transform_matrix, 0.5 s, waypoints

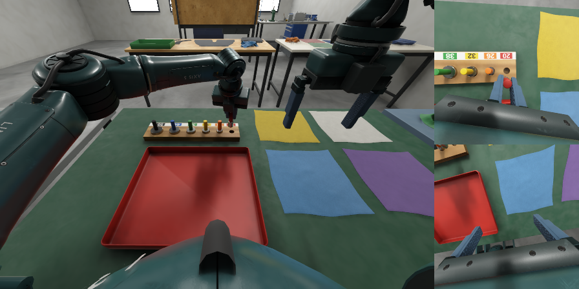R 365 -201 258, 0 0 -100, 0 -100 0, 110. L 602 -52 125, 38 -10 -92, -24 -97 0, 15. Base. Head 0 43. Camera 112 0 431, 73 0 -68, 0 -100 0
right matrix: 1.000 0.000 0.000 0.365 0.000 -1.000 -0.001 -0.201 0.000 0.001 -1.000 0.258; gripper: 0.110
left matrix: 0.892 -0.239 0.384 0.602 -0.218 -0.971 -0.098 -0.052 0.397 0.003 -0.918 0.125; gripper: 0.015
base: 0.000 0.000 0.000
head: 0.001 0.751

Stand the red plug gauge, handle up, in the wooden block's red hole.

right matrix: 1.000 0.000 0.000 0.365 0.000 -1.000 0.000 -0.201 0.000 0.000 -1.000 0.258
left matrix: 0.887 -0.243 0.393 0.627 -0.219 -0.970 -0.105 -0.063 0.406 0.007 -0.914 0.090; gripper: 0.009
